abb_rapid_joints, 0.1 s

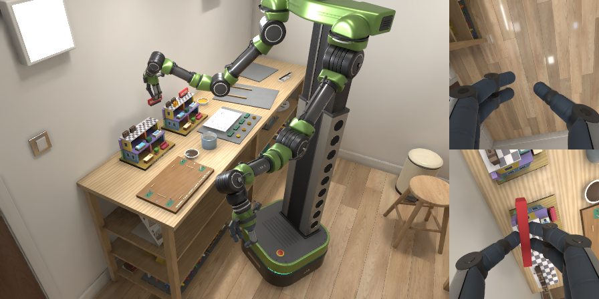R joints 31 35 84 -26 -89 -143, 580 -572 1114, -3 3 -100, -26 96 4, 6, tips 0 -11 144, 12 12 146, -12 12 146. L joints 14 42 58 -40 -96 -98, 675 440 1043, 0 0 -100, -19 98 0, 23, tips 0 21 146, 12 -20 147, -12 -20 146. Torso joints 759. Base. Camera 1138 1053 2000, -43 -68 -59, -85 52 1
T_ROB_R: MoveAbsJ [30.8,34.5,83.7,-25.9,-89.4,-143.1], vmax, fine, tool0;
T_ROB_R: g_MoveTo 5.9;
T_ROB_R: Set_thumb [0.0,-11.1,144.3];
T_ROB_R: Set_index [11.5,11.9,146.0];
T_ROB_R: Set_middle [-11.5,12.0,145.9];
T_ROB_L: MoveAbsJ [13.9,42.0,57.8,-40.2,-95.6,-98.3], vmax, fine, tool0;
T_ROB_L: g_MoveTo 23.3;
T_ROB_L: Set_thumb [0.0,20.8,145.7];
T_ROB_L: Set_index [11.5,-19.6,146.8];
T_ROB_L: Set_middle [-11.5,-19.6,146.3];
Set_torso [758.5];
Set_base [0.0,0.0,0.0];

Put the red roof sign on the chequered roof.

T_ROB_R: MoveAbsJ [27.2,38.8,73.2,-21.7,-82.3,-145.6], vmax, fine, tool0;
T_ROB_R: g_MoveTo 0.0;
T_ROB_R: Set_thumb [0.0,6.9,135.3];
T_ROB_R: Set_index [11.5,-6.3,137.7];
T_ROB_R: Set_middle [-11.5,-6.7,137.1];
T_ROB_L: MoveAbsJ [13.9,41.9,58.0,-40.2,-95.6,-98.3], vmax, fine, tool0;
Set_base [0.1,0.0,0.0];
